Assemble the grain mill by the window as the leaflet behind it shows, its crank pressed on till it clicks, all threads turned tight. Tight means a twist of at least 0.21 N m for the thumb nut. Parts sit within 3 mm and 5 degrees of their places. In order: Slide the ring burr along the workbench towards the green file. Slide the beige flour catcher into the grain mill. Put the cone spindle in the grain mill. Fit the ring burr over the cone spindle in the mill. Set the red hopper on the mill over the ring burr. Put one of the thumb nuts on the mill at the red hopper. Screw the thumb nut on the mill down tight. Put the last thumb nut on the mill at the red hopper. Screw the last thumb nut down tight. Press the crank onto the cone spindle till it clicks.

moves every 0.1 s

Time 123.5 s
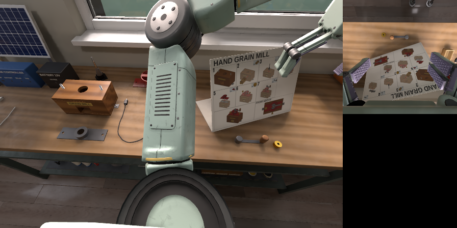C552 R581550321500600500400500505120e501531328

hold
B500502500
B502506500
B503513500
B505519500
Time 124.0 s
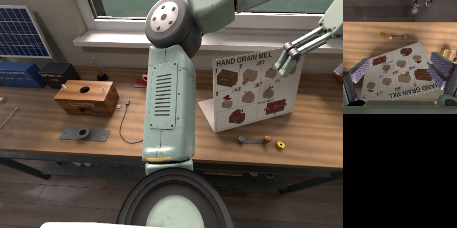C552 R581550321500600500400500505120e502531328

B506526500
B507530500
B508534500
B509537500
B509541500
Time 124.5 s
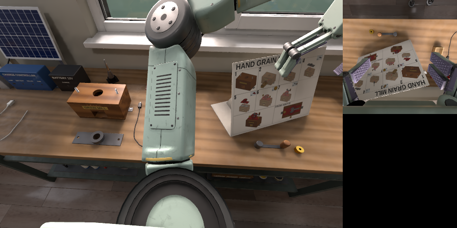C552 R581550321500600500400500505120e503531328

B510542499
B510541499
B510541500
B509538500
B508535500
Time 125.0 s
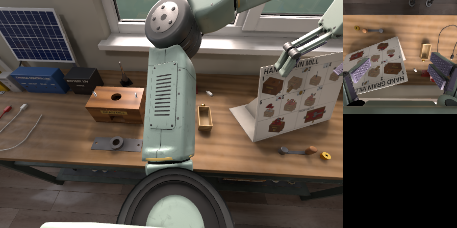C552 R581550321500600500400500505120e503531328

B507532500
B507528500
B506522500
B504516500
B502510500
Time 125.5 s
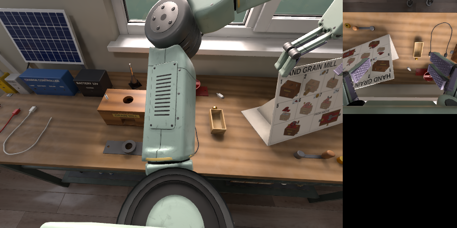C552 R581550321500600500400500505120e502531328

hold
hold
hold
hold
hold
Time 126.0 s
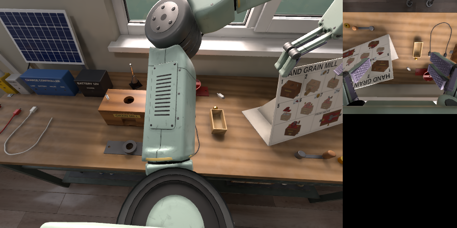C552 R581550321500600500400500505120e501531328

R493504499500500500460
R485509499
R472515498
R460521497e458514503
R453525496e445508495
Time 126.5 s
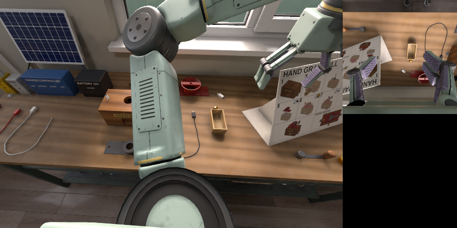C552 R567558320501600501400501505096e489535330

R452526496e444509491
R451526496e444510487
R450527496e443510482
R451526496e446514480
R451526496e446512473
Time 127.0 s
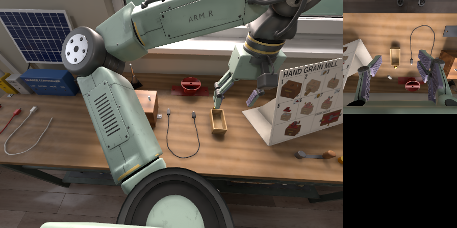C552 R540572318501600501400501505080e458541322

R450526497e445506463
R451526496e449508460
R451526496e452512457
R451527496e455512451
R452526496e460509446
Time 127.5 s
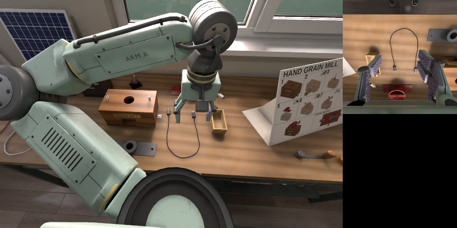C552 R514587316501600500400501505080e430547299

R451526496e463508440
R450526496e469512440
R450527496e475513439
R450527496e480515439
R451526496e485522445
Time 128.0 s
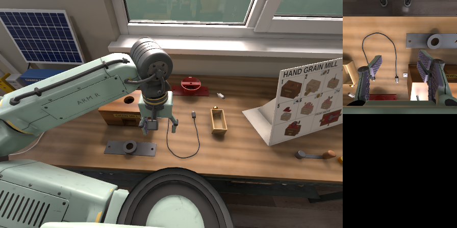C552 R487601313501600500400501505080e414555266

R450527496e490519444
R451526496e496512446
R452525496e499514451
R456523497500500501500e500519461
R467517498
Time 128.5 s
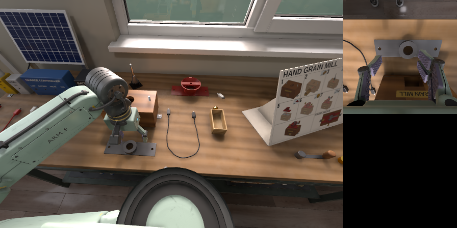C552 R463615311501600500400501506080e412566239

R479511499
R490505499
R497501500
hold
hold
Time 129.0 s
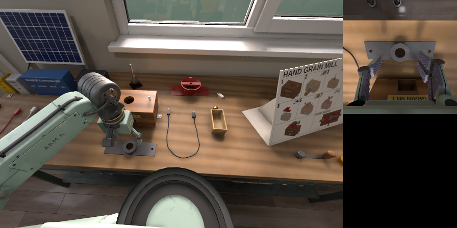C552 R459617311500600500400500505080e412568234

hold
R500506500
R499513500
R499521499
R499525499
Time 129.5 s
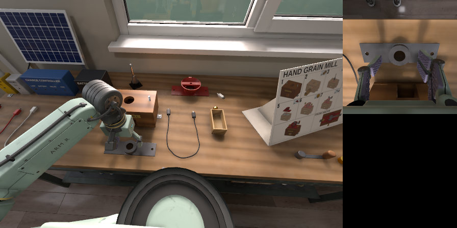C552 R458623310500600500400500505080e412571234

R500521500
R500513500
R500506500
R500502500
hold
R500500500500500500463
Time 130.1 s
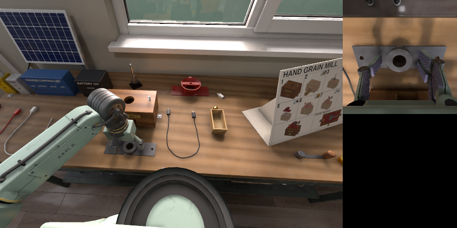C552 R458629311500600500400500505080e412575233

hold
hold
hold
hold
hold
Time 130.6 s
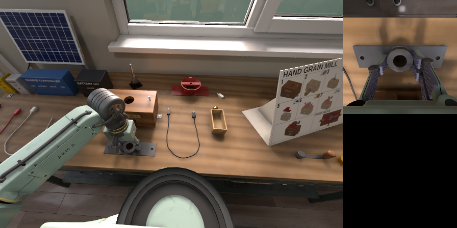C552 R458628311500600500400500505052e412575233

hold
hold
hold
hold
hold
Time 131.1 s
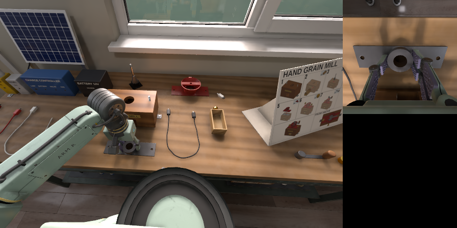C552 R458629311500600500400500505052e412575233

hold
R498496500
R494492501
R482492501e502493490
R469496502
R458497502
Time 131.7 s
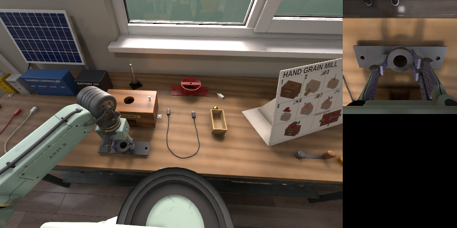C552 R451627311500600500400500505052e413574230

R453497502
R459498502
R470500502
R484503501e500498496
R494505500
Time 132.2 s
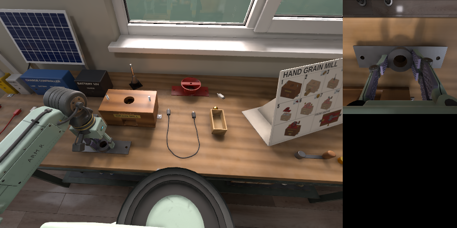C552 R433627312501600500400501505052e414576224

R499503500
hold
hold
R500500500500500500528
hold
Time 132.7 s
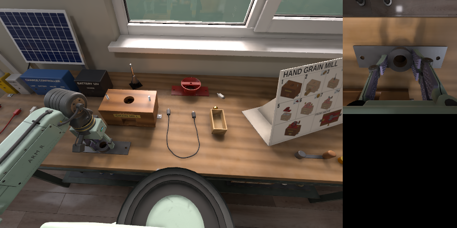C552 R432628312500600500400500505055e414576224

hold
hold
hold
hold
hold
hold
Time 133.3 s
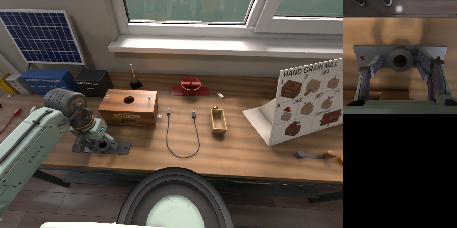C552 R432628312500600500400500505080e414576224

R500496500
R500489500
R500476500
R501462501500501500500
R506452502500504500500e501464504
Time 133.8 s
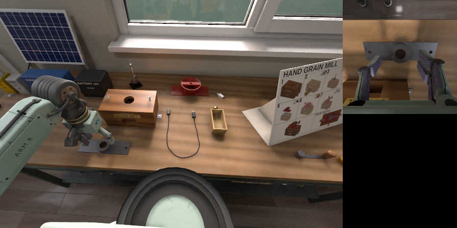C552 R432616312500600500400500507080e414572225

R512447504500509500500e504450507
R521453507500516500503e503460512
R532462511500525500503e504463519
R541477514499531500503e501473527
R548489515499535500500e496490536
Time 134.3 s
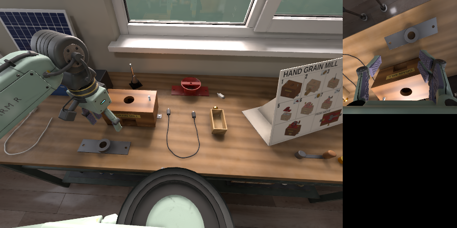C552 R448596318499600500411499546083e415550233

R549498516500537499500e495500541
R549502516500537499500e496503544
R548503516500536499500e498504547
R549503516500537499500e501505551
R549503516500537499500e505505554
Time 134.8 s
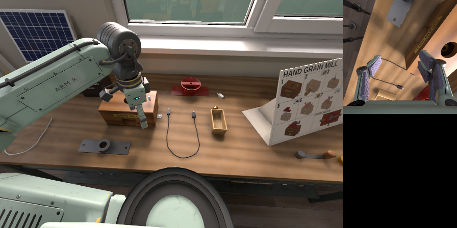C552 R475597326500600500462500592083e414551258

R549503516500536499500e509503554
R549503517500537500500e513503556
R548502516501536500500e518503555
R550502516500537499500e522504555
R549502516500537499500e525505552
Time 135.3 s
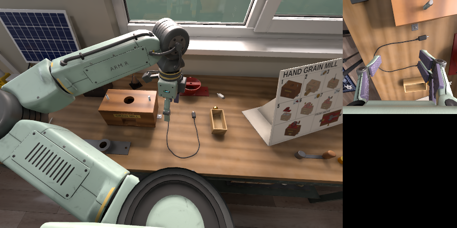C552 R501598335500600499530501595083e423552288

R548503516500536499500e529506550
R548502516501536499500e533505547
R549502516501536499500e535505544
R548503516501536499500e538506541
R548503516500536500500e541507539
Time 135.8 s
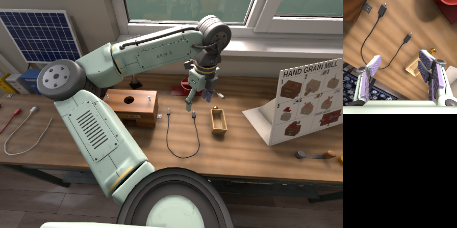C552 R528599344500600500584500555083e441555314

R548502516500536500500e543506535
R546504515501535499500e541507529
R543506515501533499500e539508525
R535515512501526499500e531511519
R523528508500518499500e518517512
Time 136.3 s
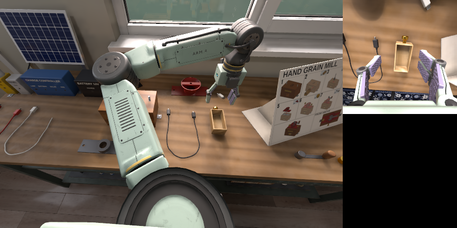C552 R550605351500600500600500500083e463559330

R512532505500510499500e507517506
R505526503
R500515501
R499506500
R499501500501500500500
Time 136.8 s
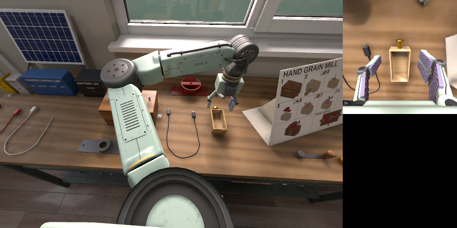C552 R552614352500600500600500494083e465565332

hold
hold
R500506500
R500513500
R500521500
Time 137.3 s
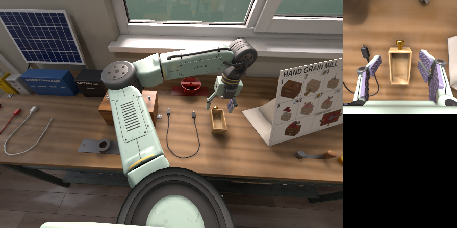C552 R552618352500600500600500494083e465566332

R500525500
R500522499
R500515499
R500507500
hold
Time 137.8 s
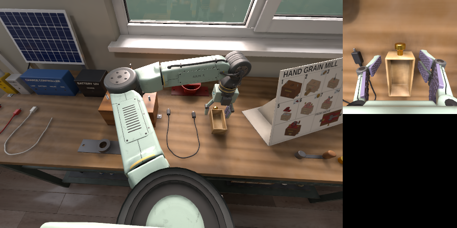C552 R552626352500600500600500494083e464572332

hold
R500500500500500500463
hold
hold
hold
hold
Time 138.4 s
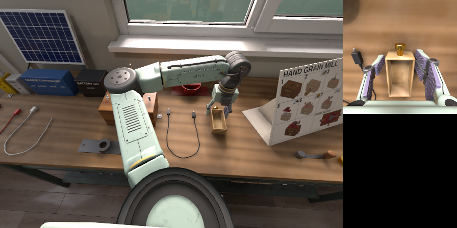C552 R552626352500600500600500494064e464572332

hold
hold
hold
hold
hold
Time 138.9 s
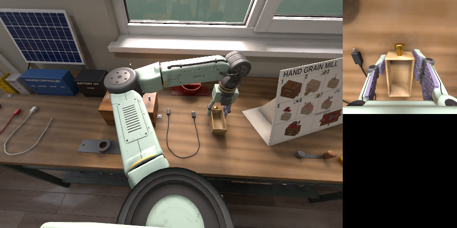C552 R552626352500600500600500494056e464572332

hold
hold
R500492500e501492500
R499483499500498500500e499488499
R493474497500493500500e493486496
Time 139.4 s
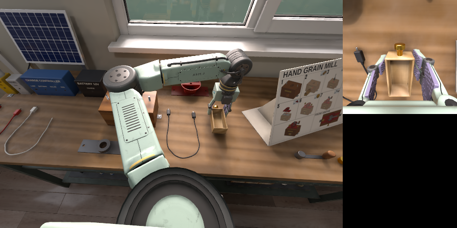C552 R552623352500600500600500495056e464570332

R486468494500487500500e489483493
R477472489499477500500e480484488
R470481485499469500500e472487483
R466487483499465500500e468489479
R464487482500463500500e468488476
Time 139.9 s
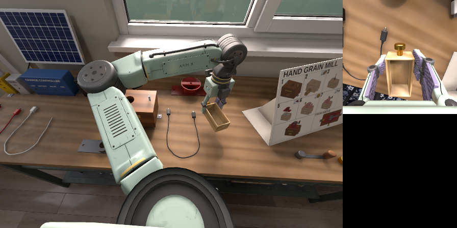C552 R541611346501600500594499533056e452562324

R463487482499463501500e466488473
R464487482499464500500e469488471
R464487482499463500500e469488468
R464487482499463500500e470487465
R464487482499463500500e472486462
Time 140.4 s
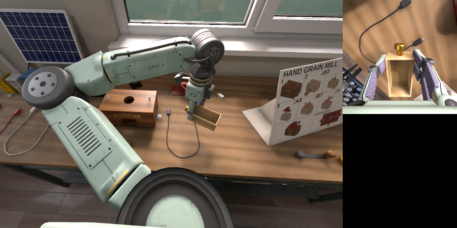C552 R522604336501600501552499585056e434555307

R464488482499463500500e475486460
R465487483499464501500e477486459
R465487483499464500500e479488456
R464487482500463500500e480488451
R465487482500464500500e483489450
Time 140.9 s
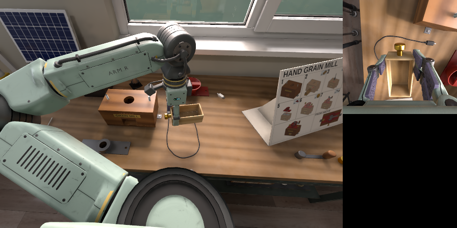C552 R500597326501600501479499598056e421549283

R464487482499463500500e486489448
R464487482499463500500e490489447
R464487482499463500500e494489446
R464488483500463500500
R464493483500464500500
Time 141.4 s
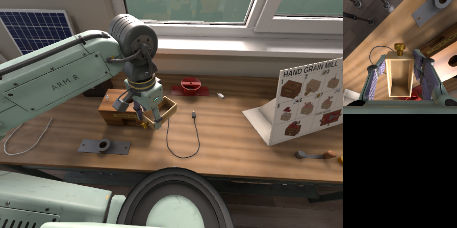C552 R483590317501600501425500567056e416544253

R466501483499465501500e502495450
R469514485499468501500e503499455
R473528487500472501500e502507462
R481537491500481500500e499513474
R488542494500487500500e498514484
